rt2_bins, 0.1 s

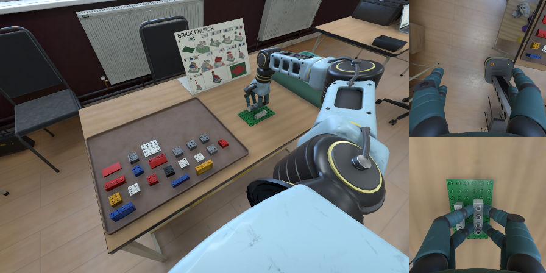R 386 -646 52, 2 1 -100, 98 -18 2, 8, tips 18 -11 129, 19 13 130, -19 13 130, -19 -12 130. L 397 338 315, 0 0 -100, 0 -100 0, 112, tips 19 66 131, 19 -66 131, -19 -66 131, -19 66 131. Head -44 50. Camera 108 -55 556, 46 -45 -77, -70 -72 0

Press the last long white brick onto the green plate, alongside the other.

0 129 127 123 128 128 128 255 128 128 128 128 128 128 128 128 128 128 128 128 128 128 128 128 128 128 0 128 128 128 128 128 128 128 128 128 128 128 128 128 128
